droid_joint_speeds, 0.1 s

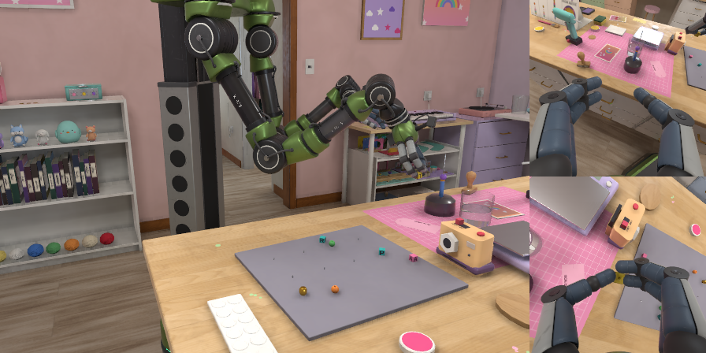R joints 5 25 104 17 -97 96, 678 -299 172, 41 -43 -81, -33 -89 30, 4, tips 0 -11 129, 12 6 129, -12 13 131. L joints 13 2 130 71 -102 60, 538 137 226, 75 -43 -50, -50 -87 0, 44, tips 0 31 145, 12 -30 146, -12 -30 146. Torso joints 551. Base. Camera 635 -1369 467, -31 91 -28, 95 32 -2

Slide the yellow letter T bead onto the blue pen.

[-0.62, 0.23, -0.26, -0.51, 0.18, 0.57, 1.00, 0.000, 0.000, 0.000, 0.000, 0.000, 0.000, 0.000, 0.000, 0.000, 0.00, 0.00, 0.00, 0.00, 0.00, 0.00, 0.65, 0.000, 0.000, 0.000, 0.000, 0.000, 0.000, 0.000, 0.000, 0.000, 0.000, 0.000, 0.000, 0.00]
